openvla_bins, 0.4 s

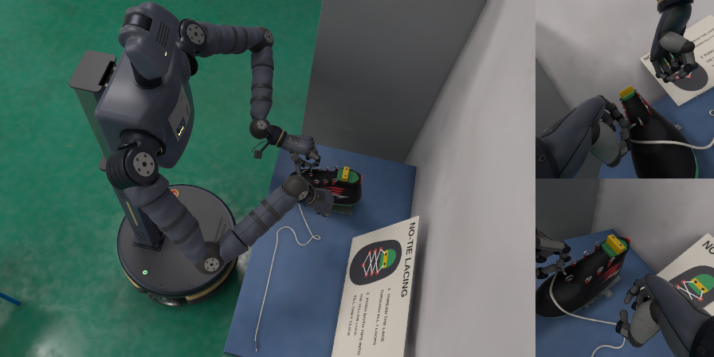R 150 85 1682, -15 38 91, 98 -2 18, 4, tips 17 33 107, 18 61 108, 7 43 74, -10 40 66, -21 39 60. L 155 -40 1776, 54 66 53, -77 12 63, 0, tips 17 -39 106, 19 -54 108, 7 -45 63, -10 -42 56, -22 -42 51. Base. Camera 1637, 4 -49 -87

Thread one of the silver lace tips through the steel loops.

128 128 128 128 128 128 10 128 128 128 128 128 128 128 128 128 128 128 128 128 128 128 128 128 128 128 128 128 0 128 128 128 128 128 128 128 128 128 128 128 128 128 128 128 128 128 128
